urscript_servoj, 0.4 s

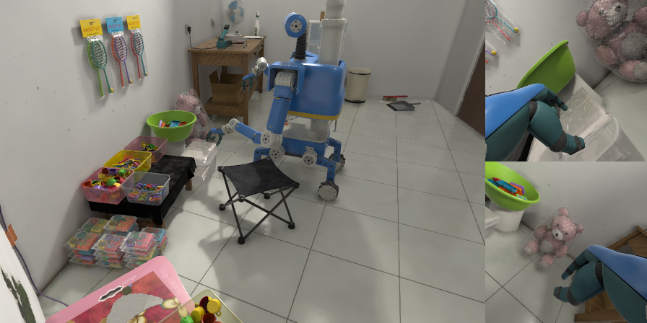R joints 17 43 -2 134 37 -103 34, 482 -258 270, 0 0 -100, 100 1 0, 9, tips 15 30 124, 15 64 125, 6 44 74. L joints 1 22 -26 102 -24 -49 53, 556 193 19, 37 6 -93, -92 -13 -37, 41, tips 15 -8 124, 15 -85 125, 6 -44 74. Torso joints 118. Base. Camera -327 1800 867, 33 -81 -48, -92 -38 0
servoj([0.2895, 0.7477, -0.0369, 2.3435, 0.6485, -1.7917, 0.5892]) # right
rq_move(230) # right
set_thumb([0.015, 0.030, 0.124]) # right
set_index([0.015, 0.064, 0.125]) # right
set_middle([0.006, 0.044, 0.074]) # right
servoj([0.0088, 0.3800, -0.4607, 1.7868, -0.4169, -0.8507, 0.9286]) # left
rq_move(146) # left
set_thumb([0.015, -0.008, 0.124]) # left
set_index([0.015, -0.085, 0.125]) # left
set_middle([0.006, -0.044, 0.074]) # left
set_torso([0.118])
set_base([0.000, 0.000, 0.0000])

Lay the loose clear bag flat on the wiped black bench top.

rq_move(229) # right
set_thumb([0.015, 0.029, 0.125]) # right
servoj([0.0088, 0.3670, -0.4609, 1.7513, -0.4380, -0.8220, 0.9433]) # left
set_index([0.015, -0.084, 0.125]) # left
set_base([0.000, 0.000, -0.0004])
